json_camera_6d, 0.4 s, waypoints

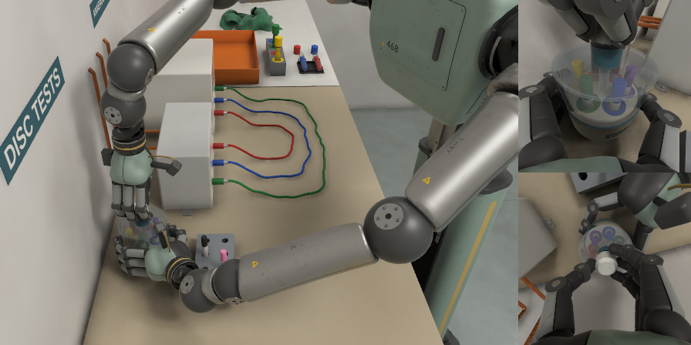R -240 69 975, -3 79 61, -17 60 -78, 27, tips 0 -21 145, 23 14 146, 0 24 147, -23 15 145. L -240 143 1031, -59 -28 76, 80 -35 49, 94, tips 0 54 145, 23 -55 147, 0 -58 147, -23 -59 147. Base. Camera 790, 2 -79 -62
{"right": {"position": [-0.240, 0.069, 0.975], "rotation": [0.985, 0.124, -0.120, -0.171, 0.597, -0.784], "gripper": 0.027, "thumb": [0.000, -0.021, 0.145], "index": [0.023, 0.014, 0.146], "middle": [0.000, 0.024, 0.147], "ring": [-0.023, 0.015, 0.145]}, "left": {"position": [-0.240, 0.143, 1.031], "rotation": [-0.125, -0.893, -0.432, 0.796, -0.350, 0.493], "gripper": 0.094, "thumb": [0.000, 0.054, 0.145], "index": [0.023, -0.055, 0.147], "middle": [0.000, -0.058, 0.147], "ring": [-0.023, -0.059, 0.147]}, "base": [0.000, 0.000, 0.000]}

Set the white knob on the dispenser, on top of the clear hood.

{"right": {"position": [-0.238, 0.069, 0.976], "rotation": [0.545, 0.524, -0.655, -0.838, 0.313, -0.446], "gripper": 0.012, "thumb": [0.000, -0.018, 0.144], "index": [0.023, 0.014, 0.146], "middle": [0.000, 0.013, 0.145], "ring": [-0.023, 0.015, 0.145]}, "left": {"position": [-0.241, 0.144, 1.031], "rotation": [-0.128, -0.892, -0.433, 0.796, -0.353, 0.492], "gripper": 0.080, "thumb": [0.000, 0.033, 0.145], "index": [0.023, -0.044, 0.148], "middle": [0.000, -0.047, 0.148], "ring": [-0.023, -0.047, 0.148]}, "base": [0.000, 0.000, 0.000]}
